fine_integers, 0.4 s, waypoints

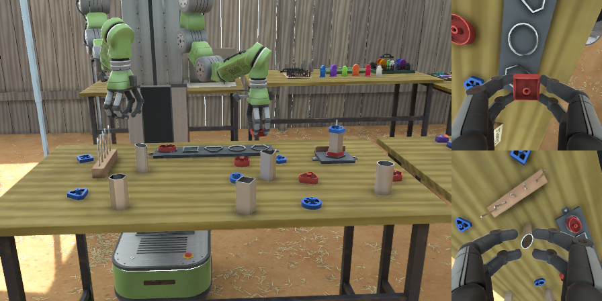R 568 -13 163, 0 0 -100, -86 51 0, 20, tips 18 -20 131, 18 16 130, -18 16 130, -18 -16 131. L 413 415 75, 0 1 -100, -98 -18 0, 39, tips 18 27 146, 18 -28 146, -18 -28 146, -18 27 146. Base. Camera 1885 261 478, -95 3 -31, 3 100 -2
56753,-1337,16335,15606,-27246,-69,2021,1820,-2012,13072,1842,1609,13046,-1843,1602,13039,-1842,-1630,13060,41296,41518,7498,-24096,20101,112,3889,1843,2717,14592,1842,-2772,14633,-1842,-2762,14630,-1842,2733,14608,0,0,0

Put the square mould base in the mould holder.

59562,-3685,16579,13994,-28119,41,1285,1820,-1673,13057,1842,1482,13036,-1842,1472,13030,-1842,-1500,13051,42600,34343,7615,-24070,20199,46,2460,1842,540,13758,1842,565,13258,-1842,571,13254,-1842,-557,13259,5,-11,-3
